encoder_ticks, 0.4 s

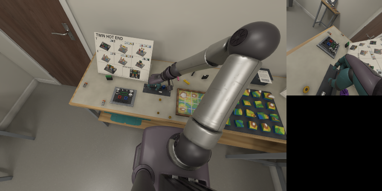R joints 18 46 28 111 38 29 -121, 441 155 81, 0 1 -100, 1 100 1, 17, tips 15 24 125, 15 69 125, 7 43 74, -10 40 66, -22 40 59. Torso joints 774. Base. Camera 6 163 791, 46 7 -88, 14 -99 0
2248,2574,2370,3310,2478,2382,675,17,15,24,125,15,69,125,7,43,74,-10,40,66,-22,40,59,774,0,0,2048

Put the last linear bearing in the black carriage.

2304,2635,2330,3255,2424,2431,630,17,15,24,125,15,69,126,7,43,74,-10,40,66,-21,39,59,774,0,0,2048
